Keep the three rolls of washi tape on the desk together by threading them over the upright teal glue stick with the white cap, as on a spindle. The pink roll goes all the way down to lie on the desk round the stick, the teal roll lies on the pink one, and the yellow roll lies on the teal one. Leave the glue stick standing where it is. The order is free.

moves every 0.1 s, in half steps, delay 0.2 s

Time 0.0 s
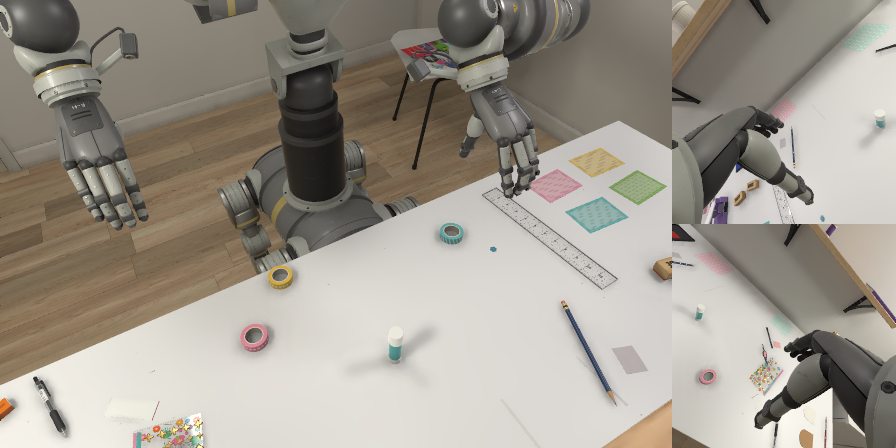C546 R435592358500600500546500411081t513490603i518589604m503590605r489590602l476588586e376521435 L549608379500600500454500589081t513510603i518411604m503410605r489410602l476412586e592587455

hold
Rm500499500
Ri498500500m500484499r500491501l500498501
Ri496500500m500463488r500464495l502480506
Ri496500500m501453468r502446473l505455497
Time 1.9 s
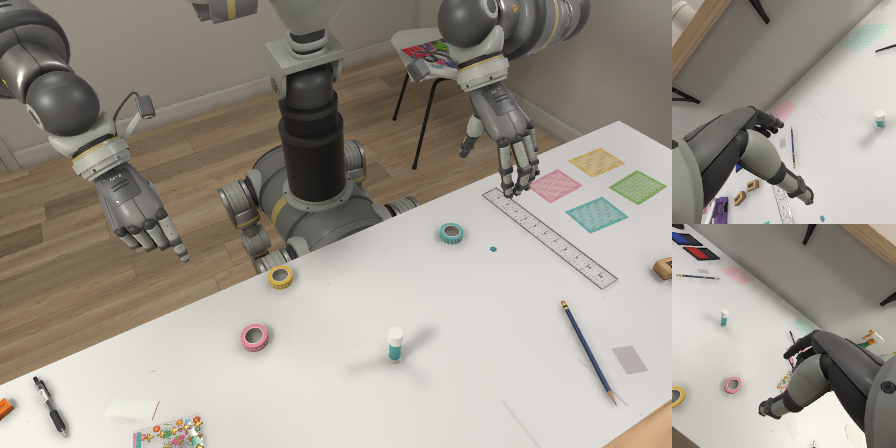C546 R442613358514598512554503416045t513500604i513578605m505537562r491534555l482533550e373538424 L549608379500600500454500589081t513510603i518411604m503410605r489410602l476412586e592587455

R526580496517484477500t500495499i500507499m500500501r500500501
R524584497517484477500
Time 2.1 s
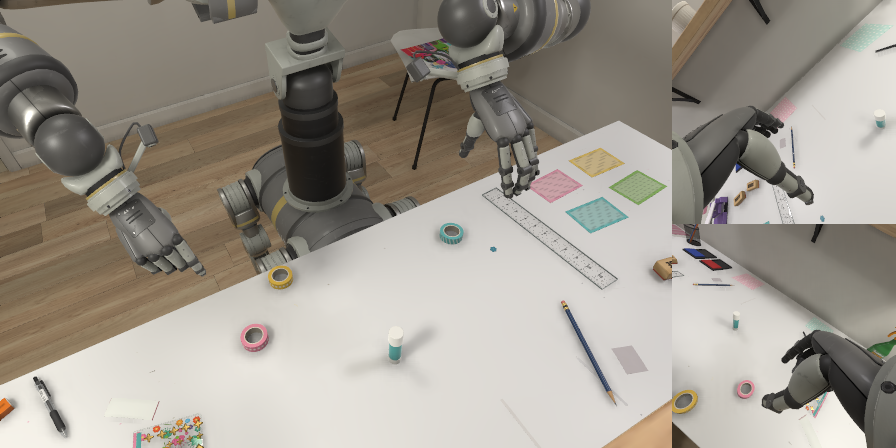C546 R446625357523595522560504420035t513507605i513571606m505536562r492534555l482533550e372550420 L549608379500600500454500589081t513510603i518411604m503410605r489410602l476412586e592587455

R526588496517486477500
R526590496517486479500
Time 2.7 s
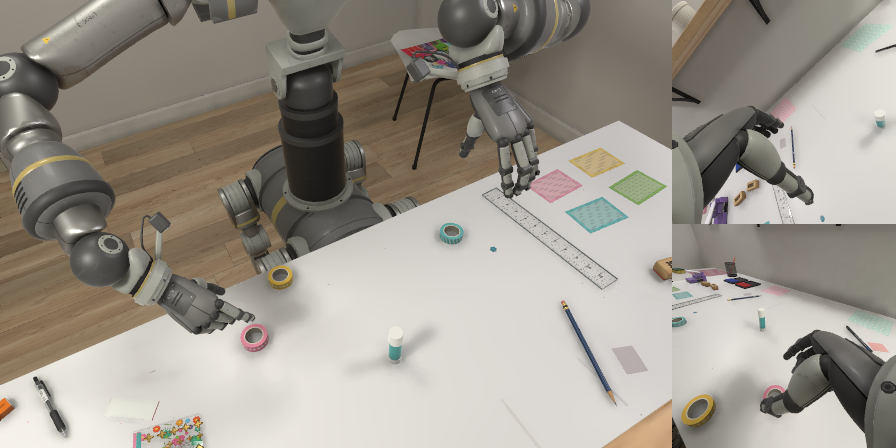C546 R455654357541579545573501432041t513503604i513576605m505537563r492534556l482533550e380584412 L549608379500600500454500589081t513510603i518411604m503410605r489410602l476412586e592587455

R506550500
R502530500500500500500
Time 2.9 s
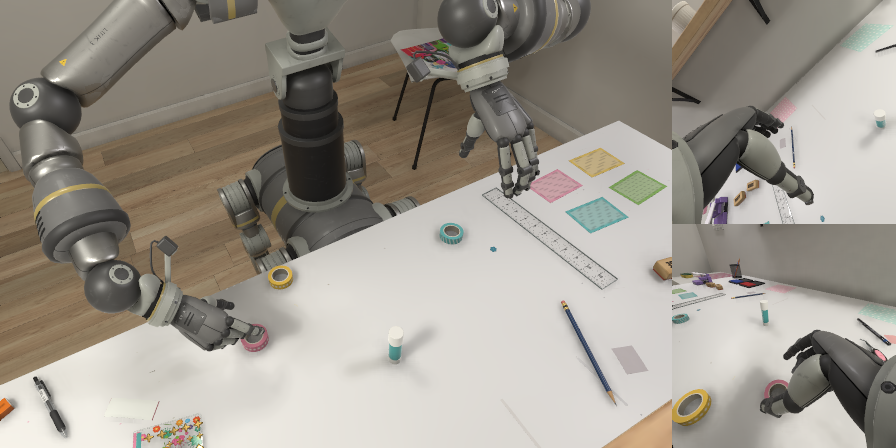C546 R456661357542577547575500434041t513503604i513576605m505537563r492534556l482533550e385594411 L549608379500600500454500589081t513510603i518411604m503410605r489410602l476412586e592587455

hold
hold
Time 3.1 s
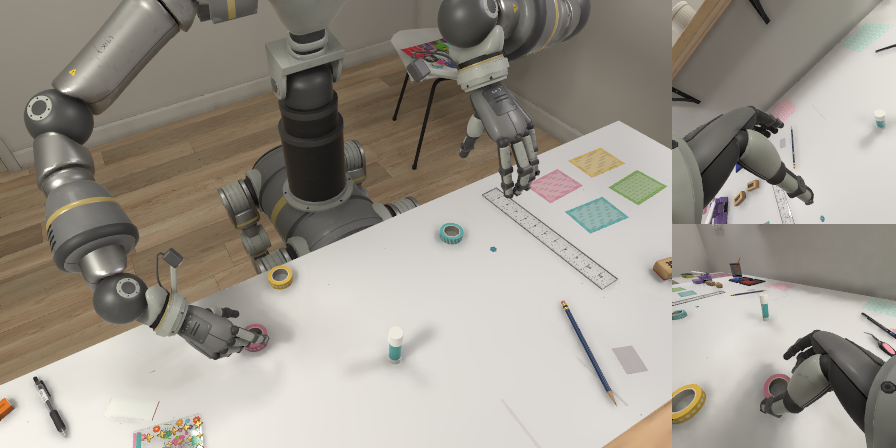C546 R457667357543576548575500434041t513503604i513576605m505537563r492534556l482533550e388599411 L549608379500600500454500589081t513510603i518411604m503410605r489410602l476412586e592587455

hold
hold
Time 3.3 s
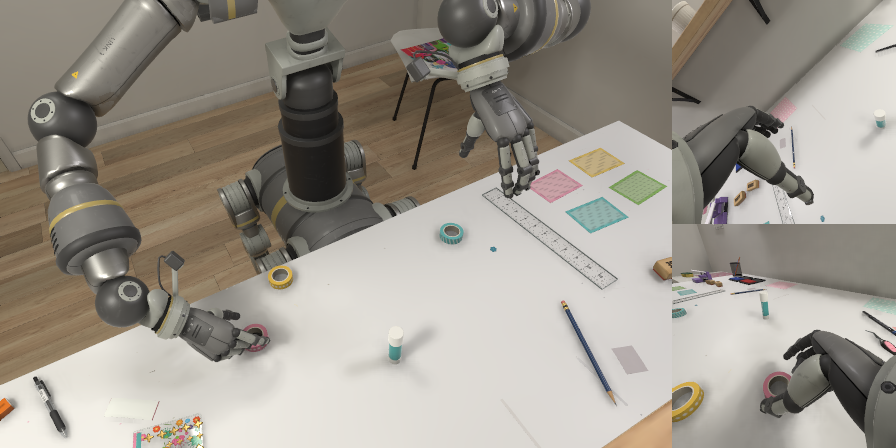C546 R457668357543576548575500434041t513503604i513576605m505537563r492534556l482533550e389600411 L549608379500600500454500589081t513510603i518411604m503410605r489410602l476412586e592587455

R500508502
R500518502
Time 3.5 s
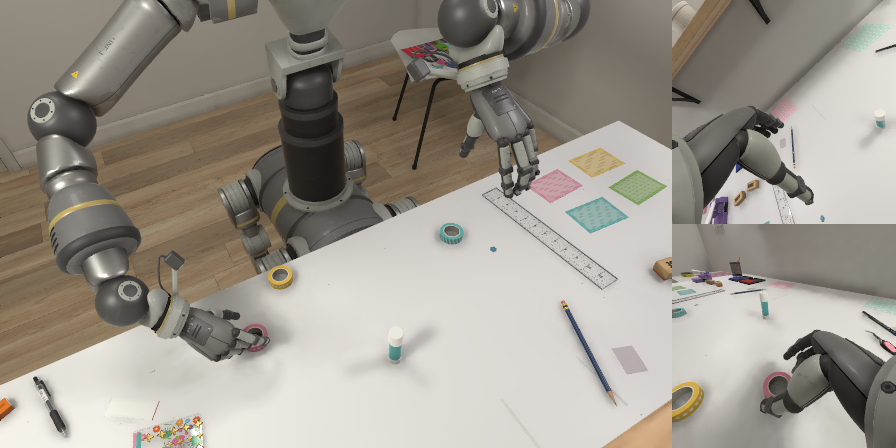C546 R457668357543577548575500434041t513503604i513576605m505537563r492534556l482533550e389600411 L549608379500600500454500589081t513510603i518411604m503410605r489410602l476412586e592587455

R500528500
R500530500
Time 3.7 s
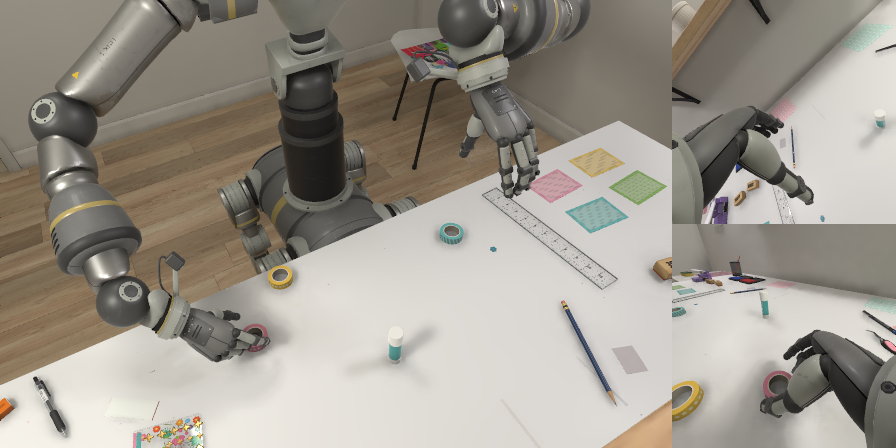C546 R457670357543577548575500434041t513503604i513576605m505537563r492534556l482533550e389600411 L549608379500600500454500589081t513510603i518411604m503410605r489410602l476412586e592587455

R500526500
R500518500
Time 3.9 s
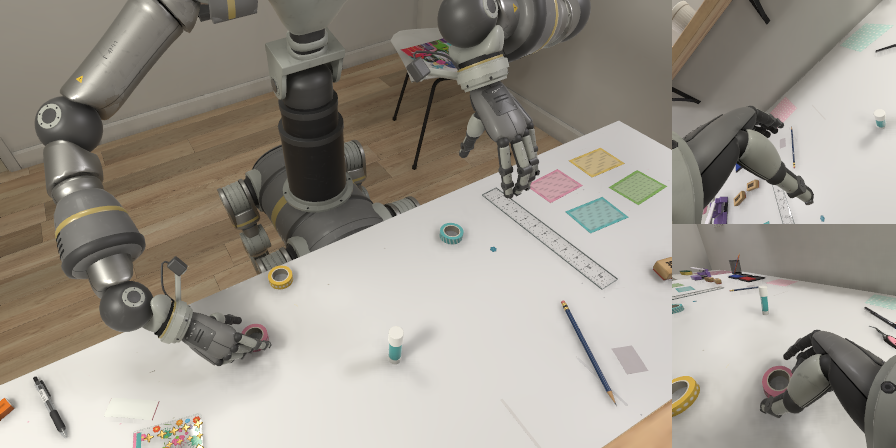C546 R457673357543577548575500434041t513503604i513576605m505537563r492534556l482533550e390603411 L549608379500600500454500589081t513510603i518411604m503410605r489410602l476412586e592587455

R498510500
hold
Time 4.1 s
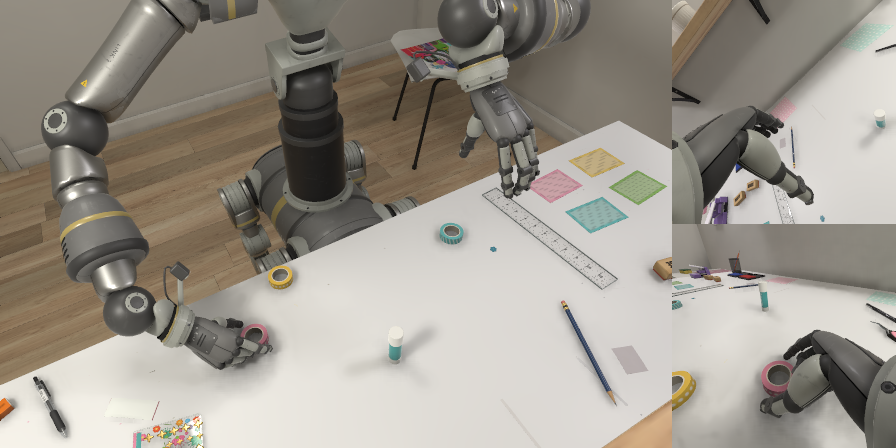C546 R457676357543577548575500434041t513503604i513576605m505537563r492534556l482533550e392605411 L549608379500600500454500589081t513510603i518411604m503410605r489410602l476412586e592587455

hold
Rt499503500i499497500
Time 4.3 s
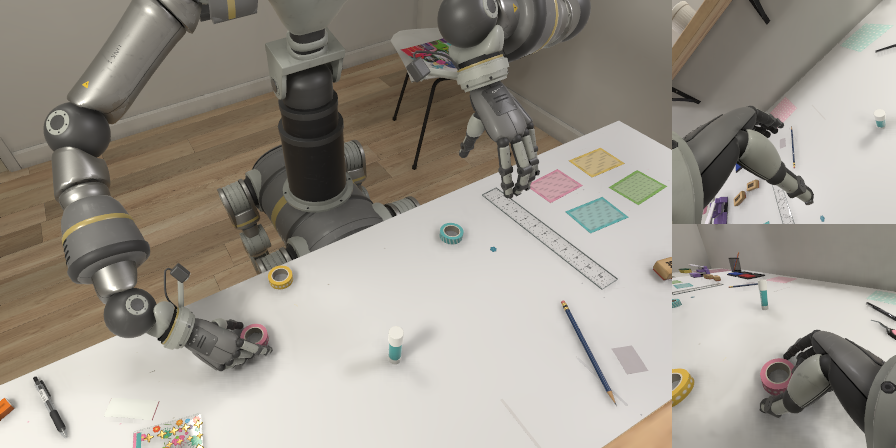C546 R457676357543577548575500434041t513503604i513576605m505537563r492534556l482533550e392605411 L549608379500600500454500589081t513510603i518411604m503410605r489410602l476412586e592587455

Rt499507500i500493500
Rt499510500i500490500
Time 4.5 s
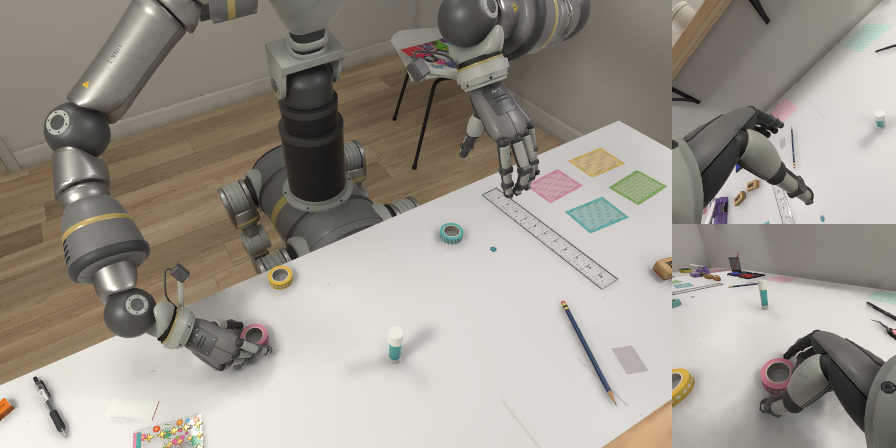C546 R457676357543577548575500434041t513503604i513576605m505537563r492534556l482533550e392605411 L549608379500600500454500589081t513510603i518411604m503410605r489410602l476412586e592587455

Rt499512500i500488500
Rt499500500i500498500m500500499
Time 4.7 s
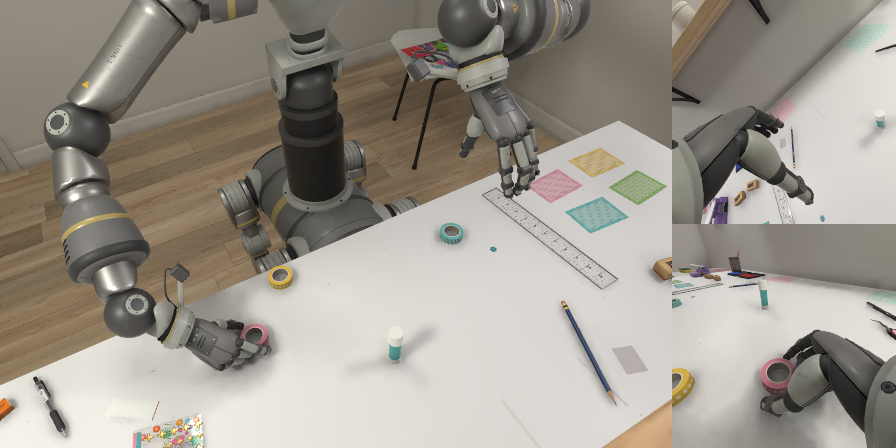C546 R457676357543577548575500434036t514506604i513572605m505537563r492534556l482533550e392605411 L549608379500600500454500589081t513510603i518411604m503410605r489410602l476412586e592587455

Rt499504500i500495500r500500499
Rt500508499i501491499m500500497r500500497l501500498
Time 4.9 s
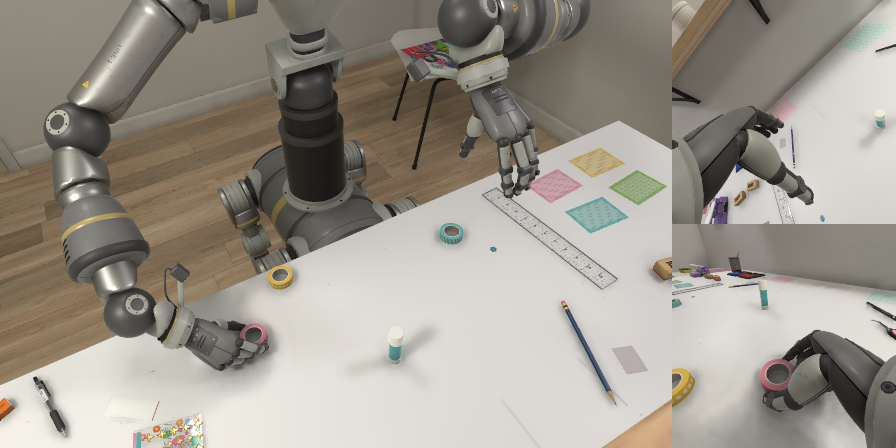C546 R457676357543577548575500434028t514511604i513567605m505537563r492534556l482533550e392605411 L549608379500600500454500589081t513510603i518411604m503410605r489410602l476412586e592587455

Rt500511499i501488499
R502498500m500500497
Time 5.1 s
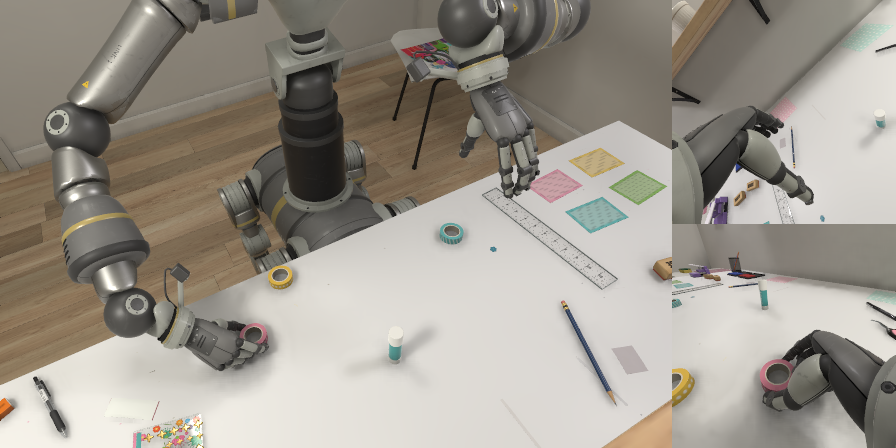C546 R457676357543577548575500434028t514511604i513567605m505537562r492534555l482533550e392605411 L549608379500600500454500589081t513510603i518411604m503410605r489410602l476412586e592587455

R510484499t500513498i501487498m500500497r500500498l501500498
R522468497r500500498
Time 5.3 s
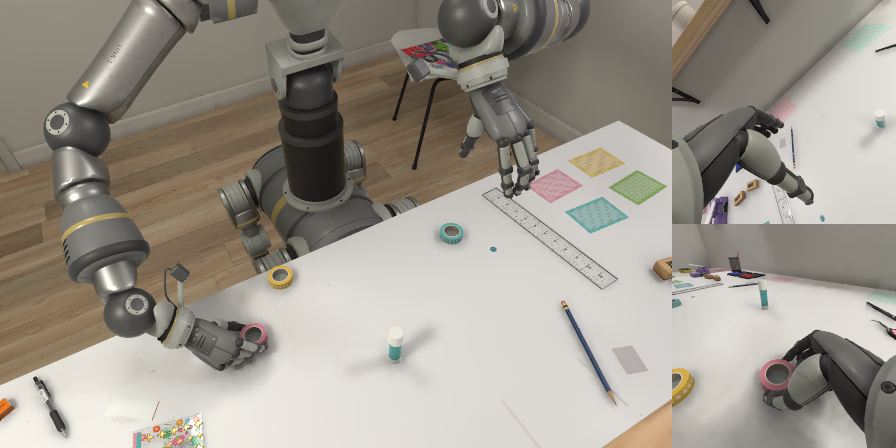C546 R457676357543577548575500434027t514512604i513565605m505537560r492534553l482533548e392605411 L549608379500600500454500589081t513510603i518411604m503410605r489410602l476412586e592587455

R546458491m500500497r500500498l500500498e501480482
R571456486500502502500
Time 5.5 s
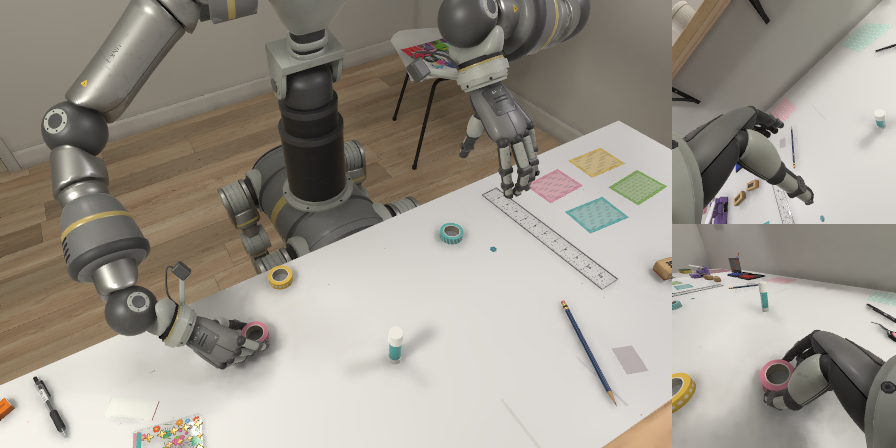C546 R458674357543577548575500434026t513512604i513565605m505537558r492534553l483533547e392605411 L549609379500600500454500589081t513510603i518411604m503410605r489410602l476412586e592587455

R589460483500506502500m500500497r500500498l500500498
R597462482500508500500
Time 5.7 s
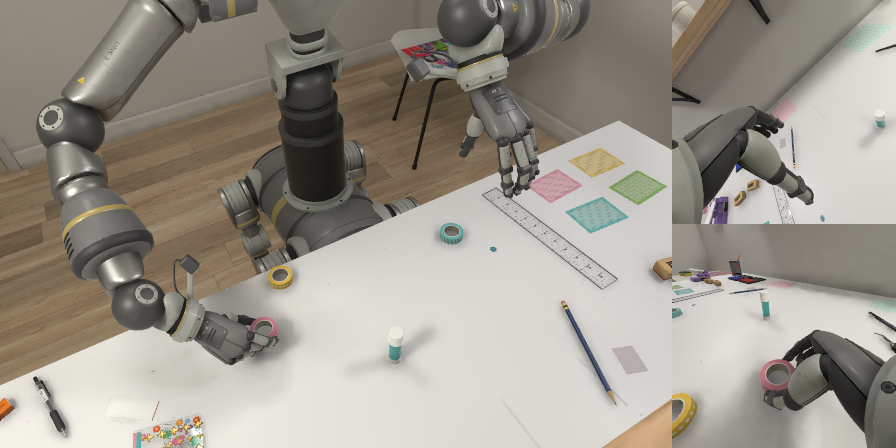C546 R462670356543577548575500434026t513512604i513565605m505537557r492534552l483533546e392602409 L549608379500600500454500589081t513510603i518411604m503410605r489410602l476412586e593587454

R599462482500508500500
R599462482500508500500m500501498r500501498l500501499
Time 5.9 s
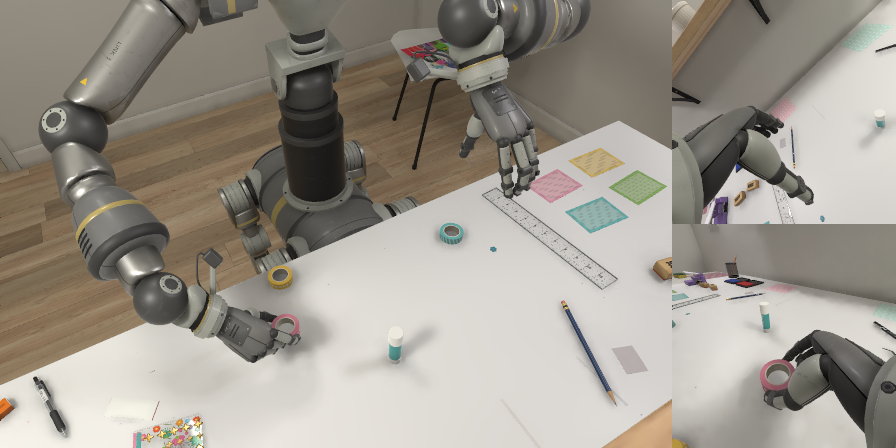C546 R475665354543577547573501432026t513512604i513565605m505537555r492534550l482533545e394602406 L549608379500600500454500589081t513510603i518411604m503410605r489410602l476412586e592587454

R599464482500510500500
R597466482500508500500e552496463
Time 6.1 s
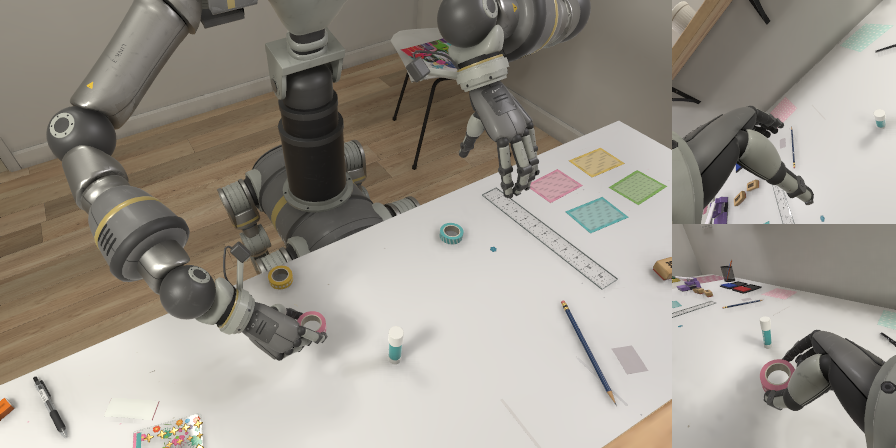C546 R486660352545577546571501430026t513512604i513565605m505537554r492534550l482533544e399602403 L549608379500600500454500589081t513510603i518411604m503410605r489410602l476412586e592587454

R593470482500506500500e558496465
R585478483500506500500r500501499l500501499e560502470
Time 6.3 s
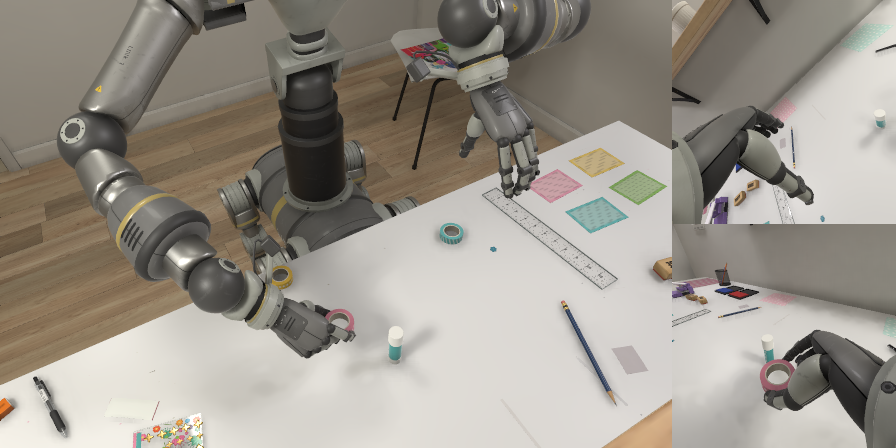C546 R494657350546577544569501428026t513512604i513565605m505537553r492534549l482534544e404603399 L549608379500600500454500589081t513510603i518411604m503410605r489410602l476412586e592587454

R567492488e551506481
R546504491e539508488
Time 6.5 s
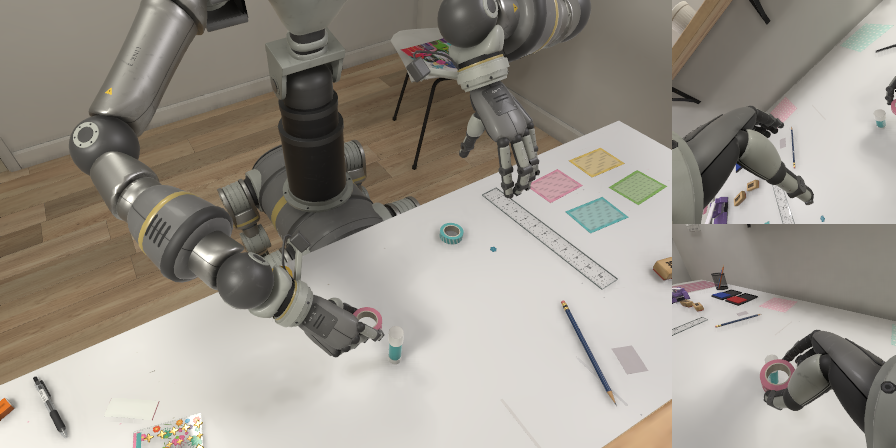C546 R507653348547577543567501426026t513512604i513565605m505538553r492534548l482534544e410602395 L549608379500600500454500589081t513510603i518411604m503410605r489410602l476412586e592587454

R522504495
Rt501513499r499501499
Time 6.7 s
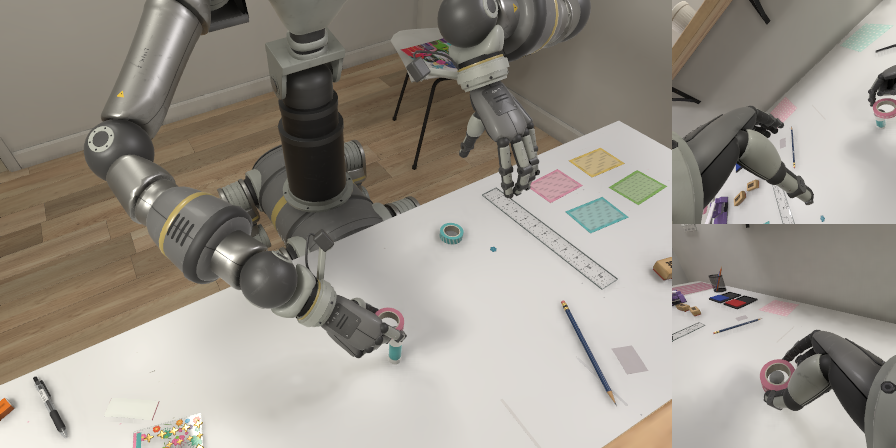C546 R514653347548577543566501425026t513512604i513565605m505538553r492535548l482535543e416603393 L549608379500600500454500589081t513510603i518411604m503410605r489410602l476412586e592587455

hold
R500500502t501511499i500489499
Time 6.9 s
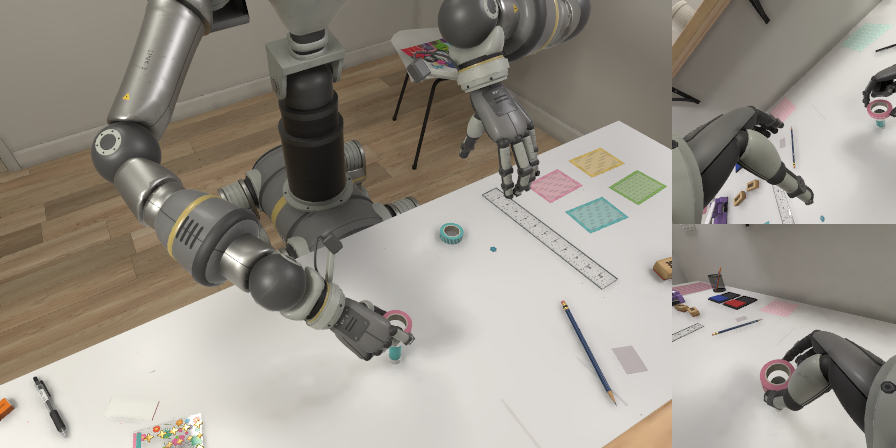C546 R516653346547577543566501425026t513512604i513565605m505538553r492535548l482535543e419604392 L549609379500600500454500589081t513510603i518411604m503410605r489410602l476412586e592587454

Rt501507499i500493499
Rt501506499i500494499m500500501r500500501l500500501
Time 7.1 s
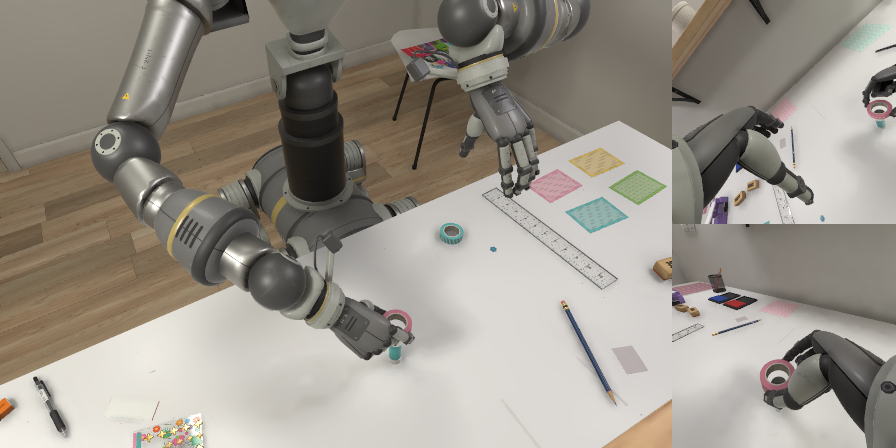C546 R515653346548577543566501425027t513512605i513565605m505538553r491536547l482535543e419603392 L549608379500600500454500589081t513510603i518411604m503410605r489410602l476412586e593587455

Rm500500502r500499502
Rl500499502
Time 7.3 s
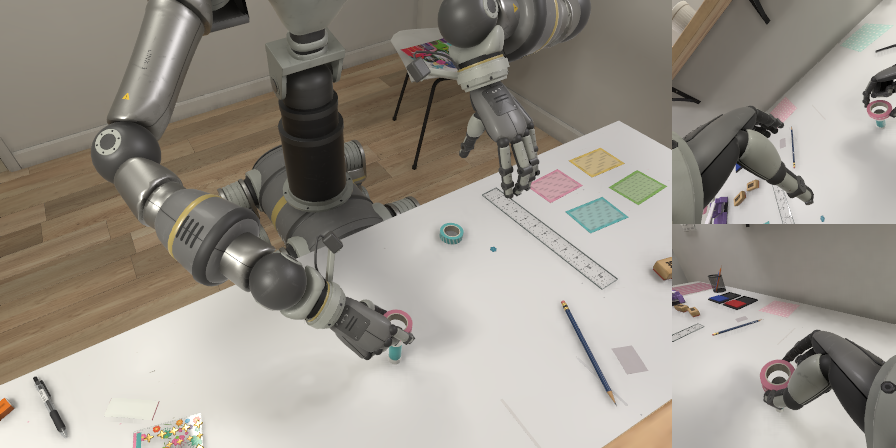C546 R516653346548577543566501425027t514512605i512565605m505538553r491536547l482535543e419604392 L549608379500600500454500589081t513510603i518411604m503410605r489410602l476412586e592587455

R500502500t501508499i501492499
R500508498t501509499i501491499l501500500
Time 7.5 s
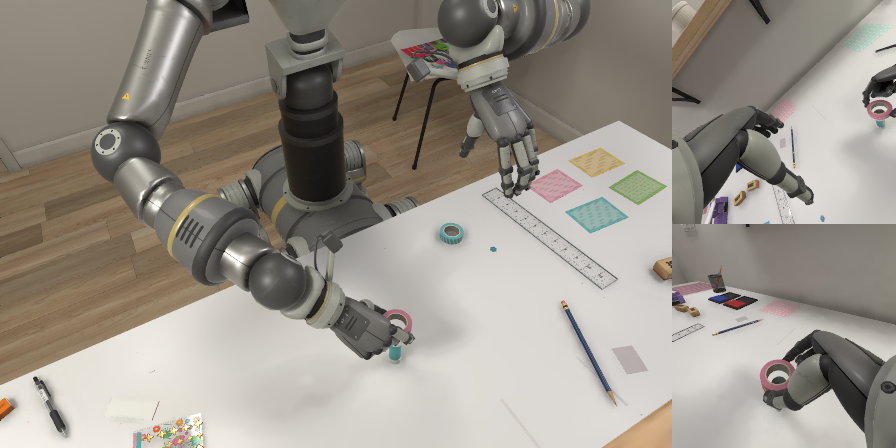C546 R516653346548577543566501425027t514512604i512565605m505538554r491535548l482535544e419603392 L549608379500600500454500589081t513510603i518411604m503410605r489410602l476412586e592587455

R500516498t501511499i501490499m500500499r500501499
R500522498t500512499i501488499l500501499
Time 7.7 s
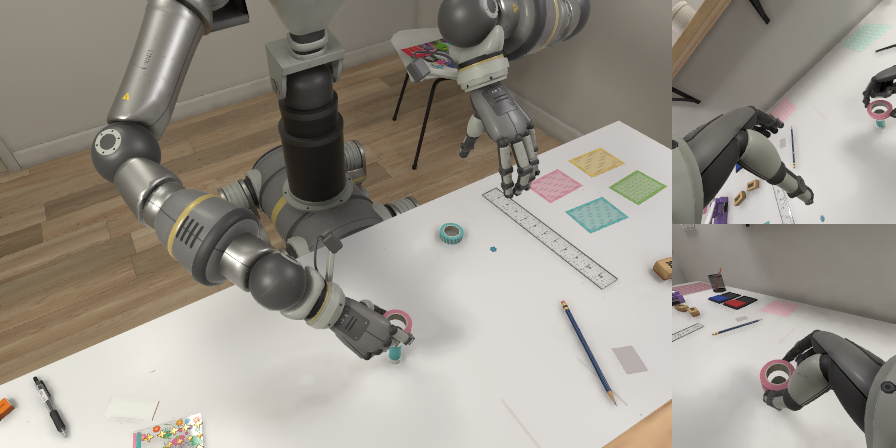C546 R515654346548577543566501425027t514512604i512565605m505538555r491535549l481534545e419604392 L549608379500600500454500589081t513510603i518411604m503410605r489410602l476412586e592587455

R500528498t500513498i501487498m500500498r500501498
R500536500t500510499i501489498l500500499
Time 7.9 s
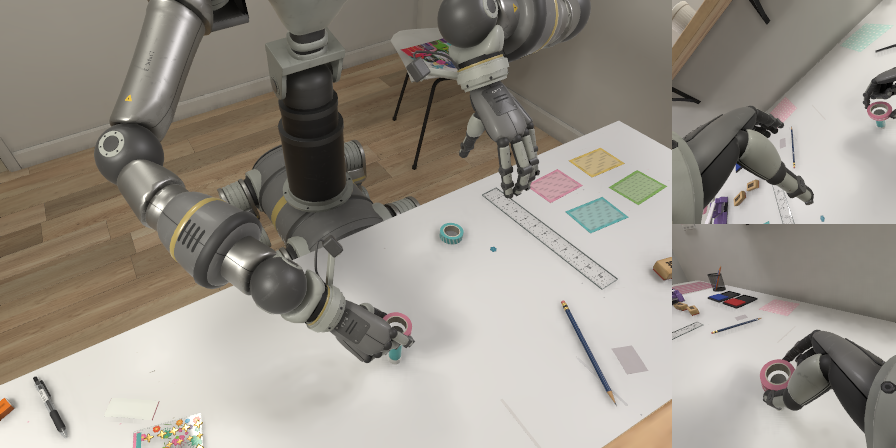C546 R516656346548577543566501425027t514512604i513565605m505538554r491535549l482535544e420604392 L549608379500600500454500589081t513510603i518411604m503410605r489410602l476412586e592587455

R500542500t500506499i501493499
R498546500i501494499m500500501r500500501l501500501
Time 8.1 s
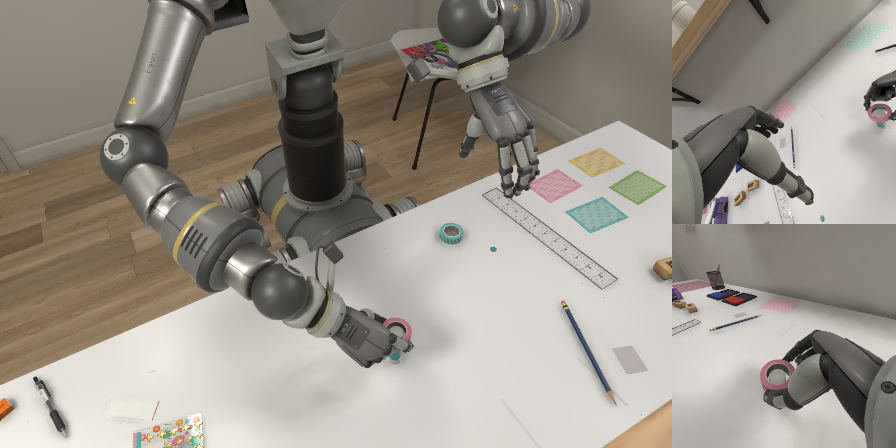C546 R515659346548577543566501425026t514512604i512565605m505538553r491536548l481535544e421606393 L549608379500600500454500589081t513510603i518411604m503410605r489410602l476412586e592587455

R500550502t500506500m500500502r500499502
R500548500l500499502
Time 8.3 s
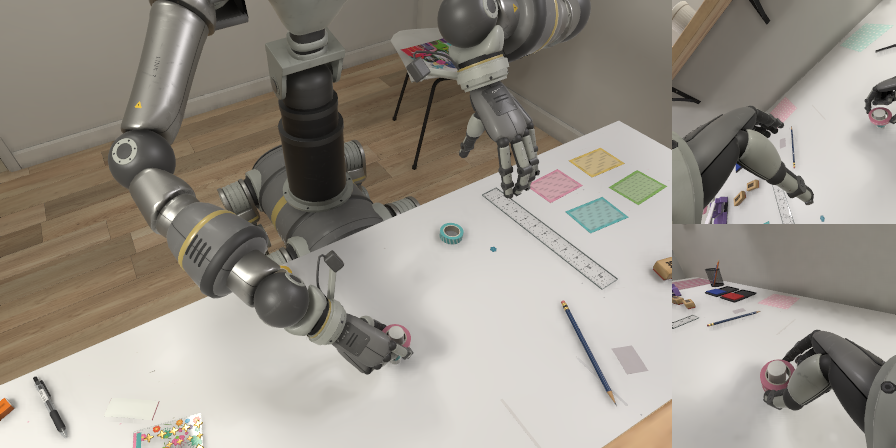C546 R515664346548577543566501425027t514512604i512565605m505538553r491536547l482535543e423608394 L549608379500600500454500589081t513510603i518411604m503410605r489410602l476412586e592587455

R500542500t500508499i500492499
R500532500t501510499i501491499l500500499
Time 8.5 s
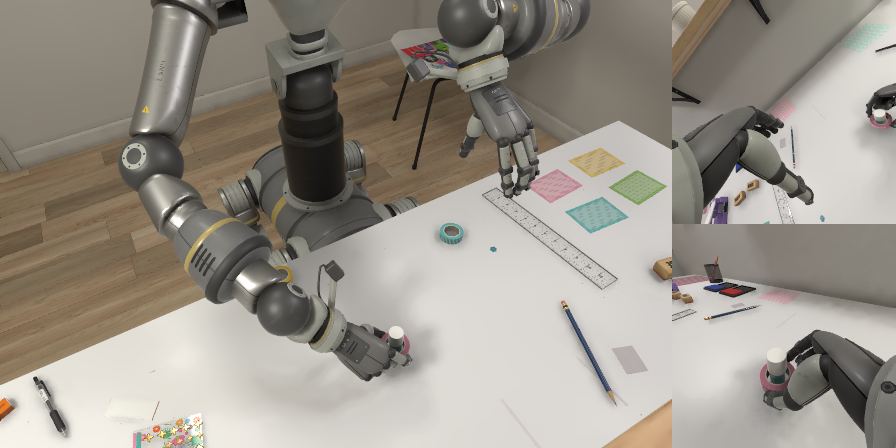C546 R515668346548577543566501425027t514512604i513565605m505538554r491536548l482535544e425611395 L549608379500600500454500589081t513510603i518411604m503410605r489410602l476412586e592587455

R500520500t501511499i501490499m500500499r500501499
R500512500t501512499i502488499r500501498
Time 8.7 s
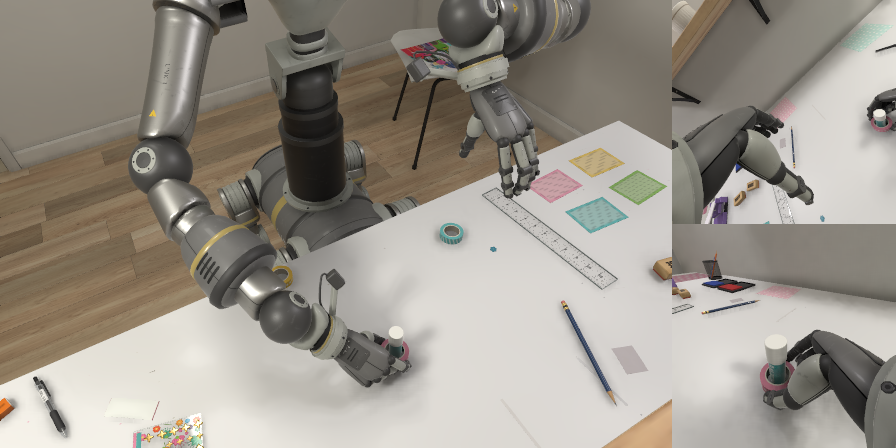C546 R515674346548577543566501425027t513512605i512565605m505538555r491535549l482534545e428614397 L549608379500600500454500589081t513510603i518411604m503410605r489410602l476412586e592587454

Rt500513498i501487498
Rt501511498i501489498m500500499
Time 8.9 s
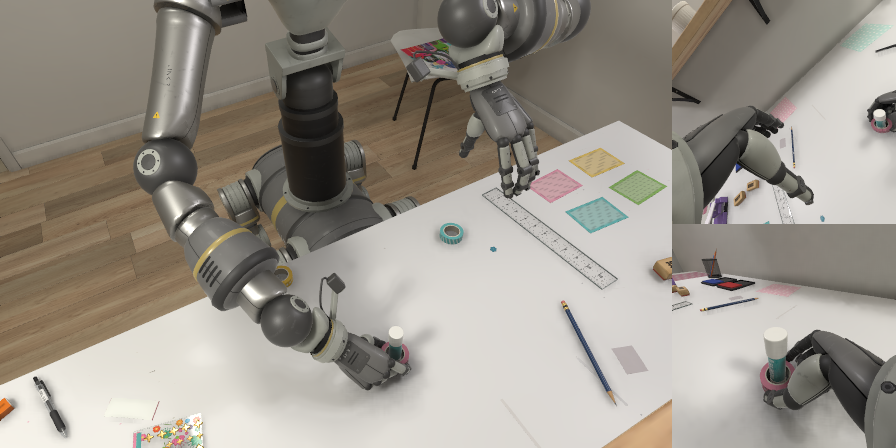C546 R516676346548577543566501425027t514512605i513565605m505538554r491536549l482535544e429615397 L549608379500600500454500589081t513510603i518411604m503410605r489410602l476412586e592587454

Rt500507499i500493499
Rt500504500i500496500
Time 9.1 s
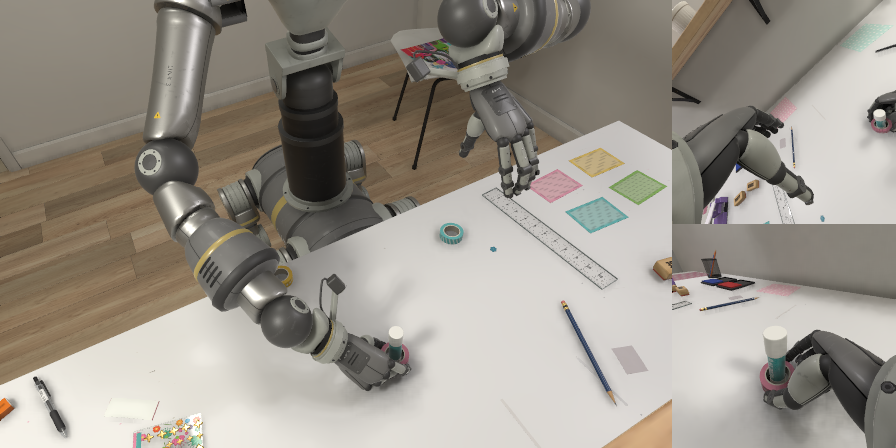C546 R516676346548577543566501425026t513512605i513565605m505538554r492536548l482535543e429615397 L549608379500600500454500589081t513510603i518411604m503410605r489410602l476412586e592587454

Rt500502500i500499500
Rt500501500i500501500m500500501
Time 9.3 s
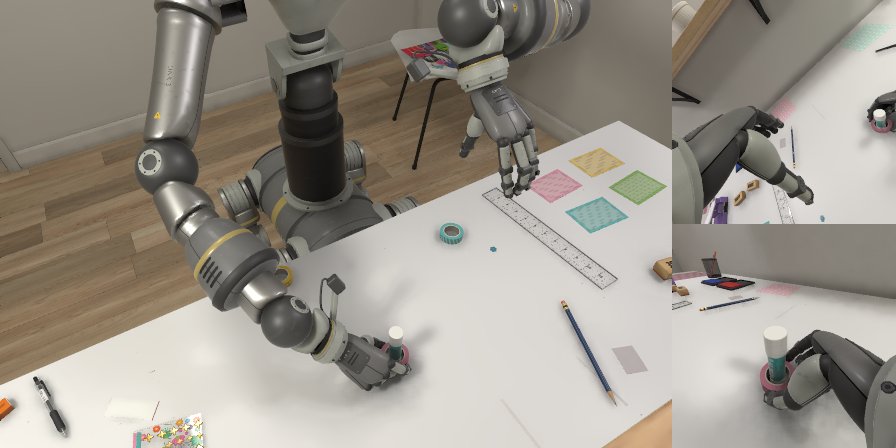C546 R516676346548577543566500425027t513512604i513565605m505538553r492536547l482535543e429615397 L549608379500600500454500589081t513510603i518411604m503410605r489410602l476412586e592587455

Rt500501500
Rt500499500i500501500
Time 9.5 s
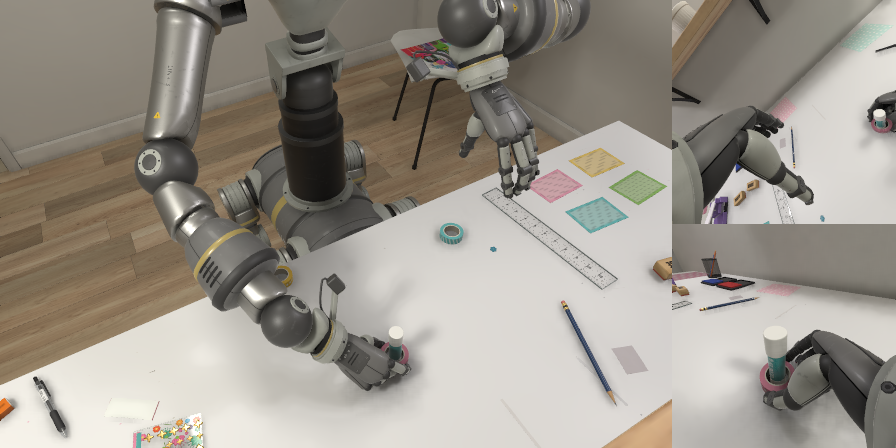C546 R515676346548577543566500425028t513511605i513565606m505538553r492536547l482535543e429615397 L549608379500600500454500589081t513510603i518411604m503410605r489410602l476412586e592587455

Ri500501500
Rt500497500i500503500
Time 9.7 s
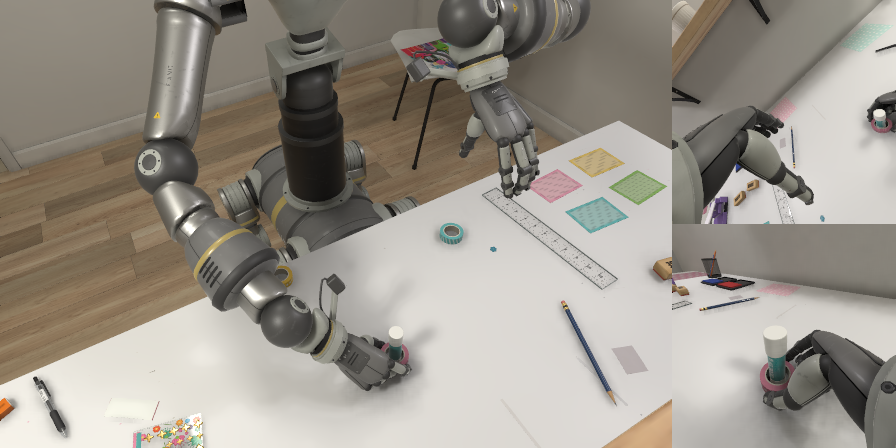C546 R515676346548577543566501425029t513511605i513566605m505538554r492536547l482535543e429615397 L549608379500600500454500589081t513510603i518411604m503410605r489410602l476412586e592587455

Rt500493500i500508500m500499502r500500501l500500501
Rt499490500i499512500m500499504r500497503
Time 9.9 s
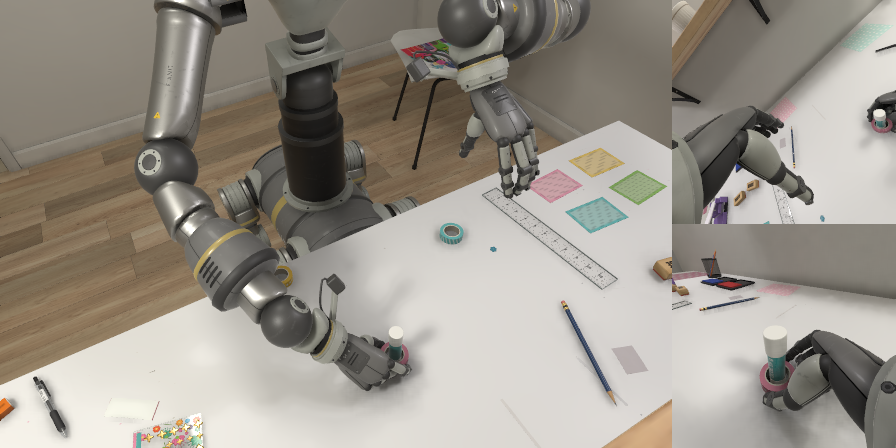C546 R515676346548577543566501425030t513510605i513566605m505538554r492536547l482535543e429615397 L549608379500600500454500589081t513510603i518411604m503410605r489410602l476412586e592587455

Rt499493500i499512499m500500505r500498505l500499505
Rt499497500i499509499m500500505r500499503l500499503
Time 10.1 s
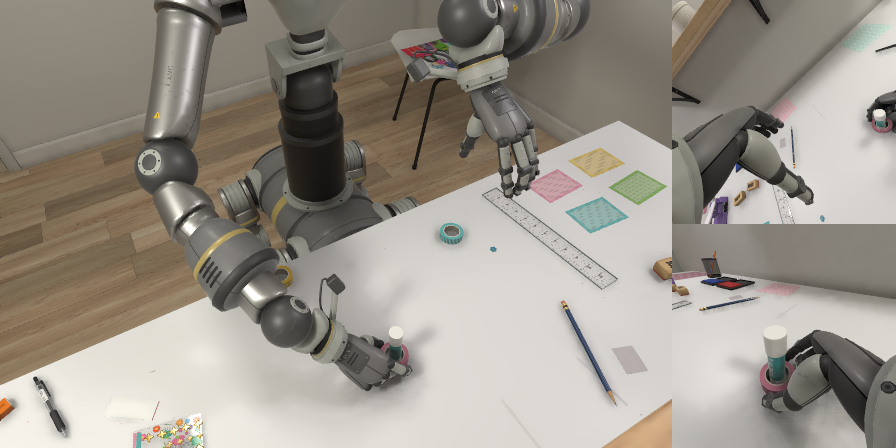C546 R515676346548577543566501425035t513506605i513571606m505537555r492536548l482535544e429615397 L549608379500600500454500589081t513510603i518411604m503410605r489410602l476412586e592587455

Rt500501500i500502500m500500505r500500505l501499505
Rt500504500i500494501m500500503l501499503
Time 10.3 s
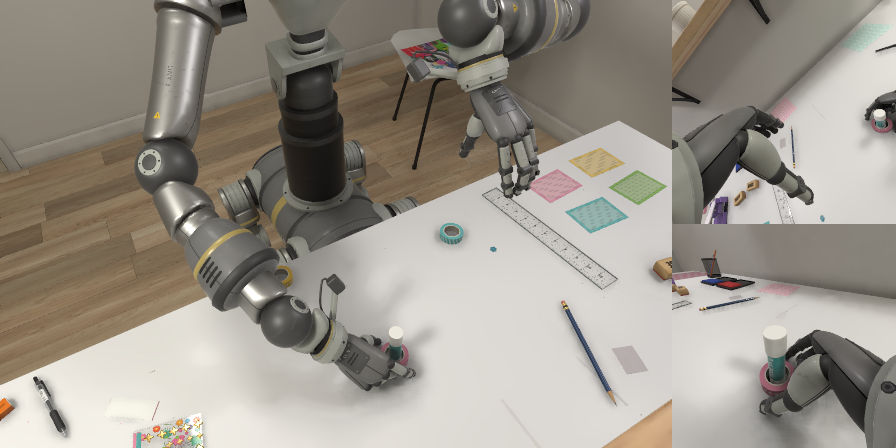C546 R515676346548577543566501425044t513501605i513579605m505537558r492534551l482534546e429615397 L549608379500600500454500589081t513510603i518411604m503410605r489410602l476412586e592587455

Rt500509500i501487501m500500499r500500501l501500501
Rt500512500i501485500m500500497r500500497l500500498
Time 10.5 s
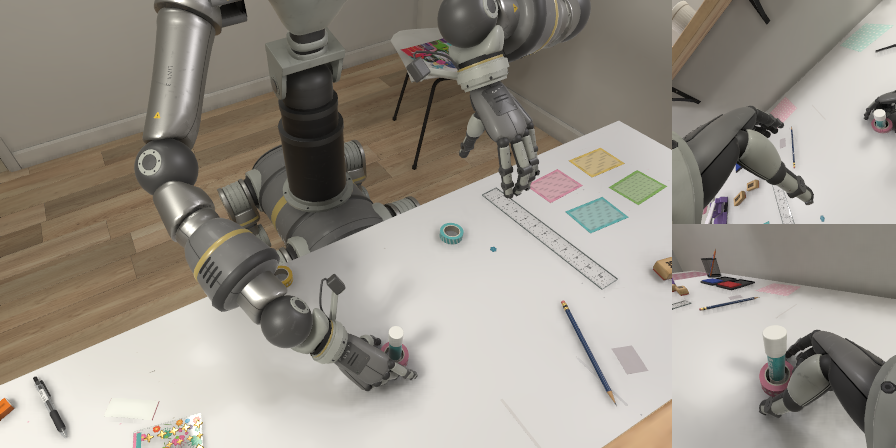C546 R515676346548577543566501425045t513501605i513580605m505537561r492534553l482533548e429615397 L549608379500600500454500589081t513510603i518411604m503410605r489410602l476412586e592587455

Rt500511500i500488500r500500497l501500498
R500496500t500504500i500496500m500500497l501500498
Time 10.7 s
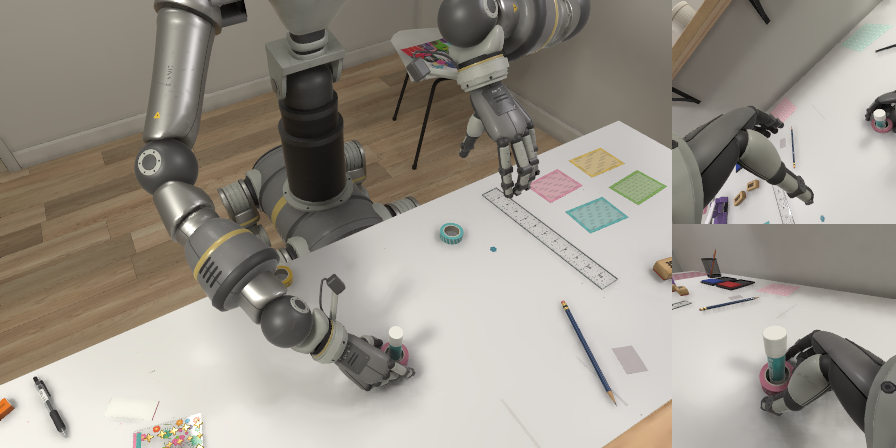C546 R515676346548577543566501425036t513507605i513572606m505537561r492534554l482533549e429615397 L549608379500600500454500589081t513510603i518411604m503410605r489410602l476412586e592587455

R496478498t499503500i499498500r500500498l501500498
R494454494t500499500i500501500m500500498r500501498l500500498e473474486
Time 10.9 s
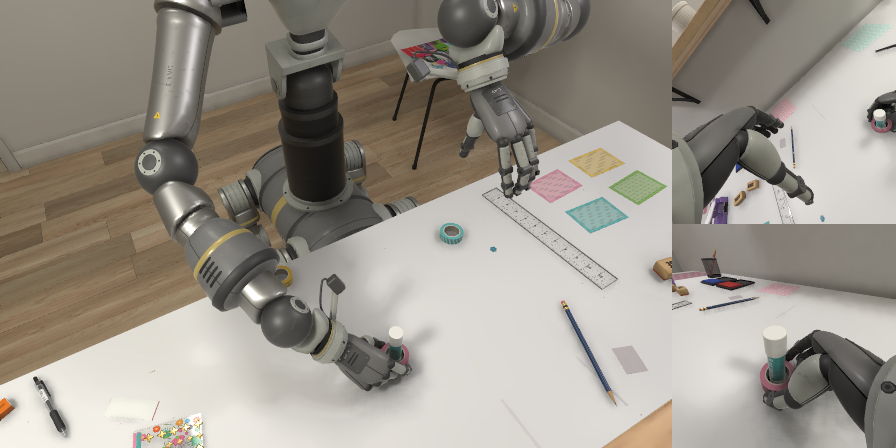C546 R515676346548577543566501425027t513512605i513566606m505537559r492534552l482533547e429615397 L549608379500600500454500589081t513510603i518411604m503410605r489410602l476412586e592587455

R491428490m500500501r500501500l500501500e465460480
R492410492m500500502r500500502l500500502e459454480
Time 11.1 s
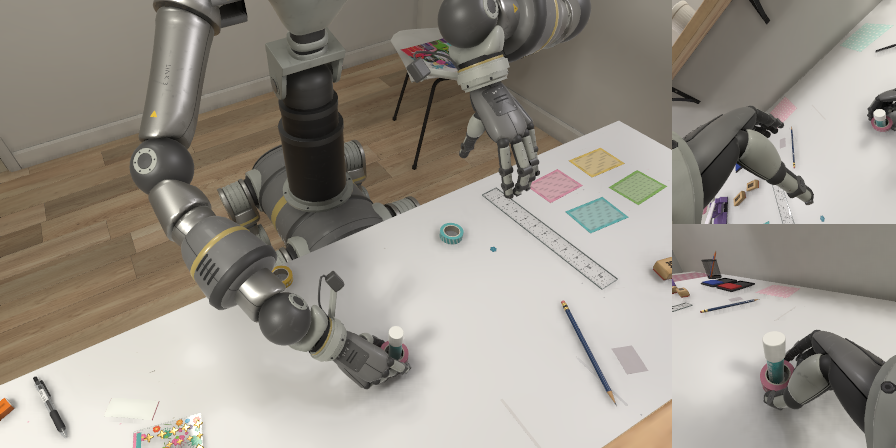C546 R515674346547577543566501425028t513512605i513567606m505537558r492534552l483533547e428614397 L549609379500600500454500589081t513510603i518411604m503410605r489410602l476412586e592587454

R501412514500498500500t500493500i500507500e459456484
R514428541500496500500t500498500i500502500m500500504r500500502e463464490
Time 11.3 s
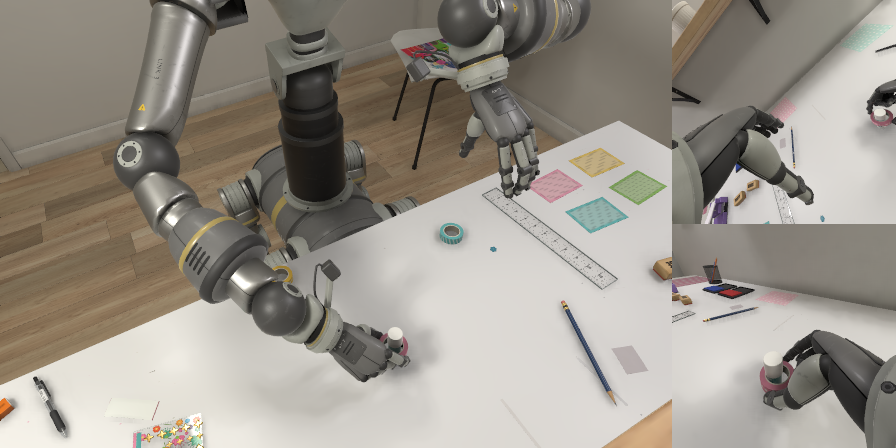C546 R514664345548577543566501425029t513511605i513568606m505537558r492534551l482534546e424610395 L549608379500600500454500589081t513510603i518411604m503410605r489410602l476412586e593587454

R532464566500492498500t500496499i500504499r500500502l500500501e482484497
R545502584502488498500t500495499i500504499l500500501
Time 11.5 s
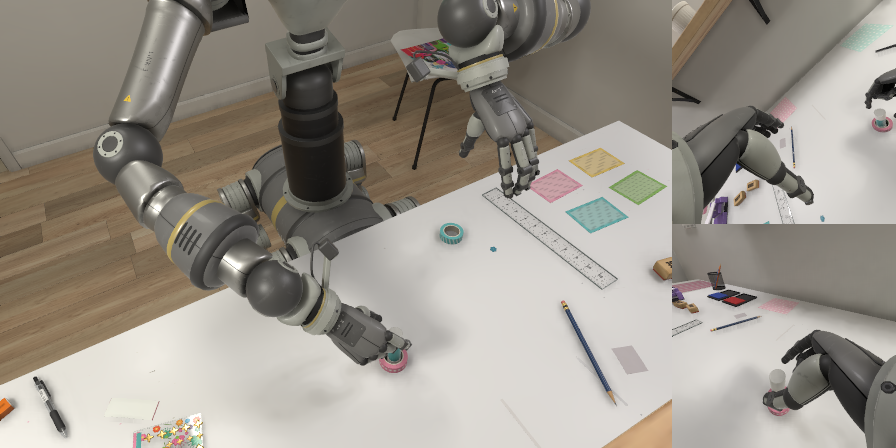C546 R514654347547577543567500426033t513508605i513571606m505537559r492534553l482533548e419605393 L549608379500600500454500589081t513510603i518411604m503410605r489410602l476412586e593587455

R551522591502486500500i500505500r500500502l500500501
R551524591500484500500t500496500l500500501
